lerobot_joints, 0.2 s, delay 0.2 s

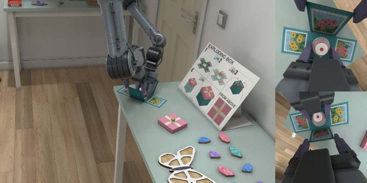R joints 3 33 -62 107 -25 -62 48, 247 -63 85, 18 17 -97, 69 -72 0, 87. L joints 40 10 -90 56 -57 -10 -10, 311 -2 18, -30 -28 -91, -69 73 0, 61. Torso joints 733. Base. Camera -235 -1493 956, 28 81 -51, 96 -28 8
{"right_j1.pos": 2.5, "right_j2.pos": 32.8, "right_j3.pos": -61.6, "right_j4.pos": 106.5, "right_j5.pos": -25.2, "right_j6.pos": -62.2, "right_j7.pos": 47.7, "right_grip.pos": 93, "left_j1.pos": 40.5, "left_j2.pos": 9.7, "left_j3.pos": -89.5, "left_j4.pos": 56.2, "left_j5.pos": -56.6, "left_j6.pos": -10.1, "left_j7.pos": -10.4, "left_grip.pos": 65, "t1.pos": 732.7, "forward.pos": 0.0, "left.pos": 0.0, "turn_left.pos": 0.0}

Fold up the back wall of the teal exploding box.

{"right_j1.pos": 8.0, "right_j2.pos": 32.1, "right_j3.pos": -68.7, "right_j4.pos": 103.6, "right_j5.pos": -13.4, "right_j6.pos": -55.1, "right_j7.pos": 43.2, "right_grip.pos": 90, "left_j1.pos": 40.3, "left_j2.pos": 9.5, "left_j3.pos": -89.7, "left_j4.pos": 55.7, "left_j5.pos": -56.5, "left_j6.pos": -10.0, "left_j7.pos": -10.5, "left_grip.pos": 66, "t1.pos": 731.9, "forward.pos": -0.1, "left.pos": -0.1, "turn_left.pos": 0.0}
